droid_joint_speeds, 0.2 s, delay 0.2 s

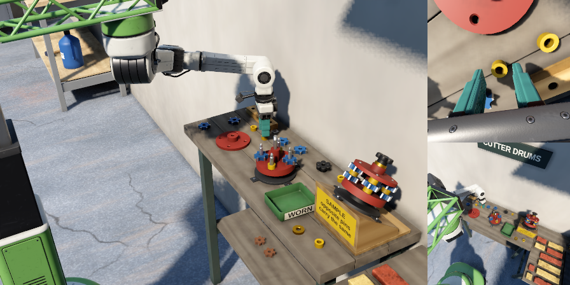R joints -60 70 97 86 -71 -82 -8, 806 101 39, -1 0 -100, 35 94 -1, 40. Torso joints 512. Base. Camera -23 -1310 990, 34 78 -52, 90 -44 -7

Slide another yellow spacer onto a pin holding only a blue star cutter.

[0.01, -0.07, 0.03, -0.08, 0.06, 0.06, 0.05, 0.57, 0.000, 0.000, 0.000, 0.00]
